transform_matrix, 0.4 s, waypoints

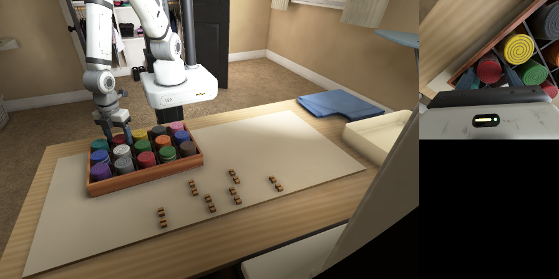R 381 -271 80, 0 2 -100, 56 83 1, 68. Base. Camera 1115 -190 559, -76 27 -59, 36 93 -2
matrix: -0.830 0.557 -0.004 0.381 0.557 0.830 0.017 -0.271 0.012 0.012 -1.000 0.080; gripper: 0.068
base: 0.000 0.000 0.000

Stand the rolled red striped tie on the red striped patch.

matrix: -0.830 0.558 -0.003 0.381 0.558 0.830 0.018 -0.271 0.012 0.013 -1.000 0.120
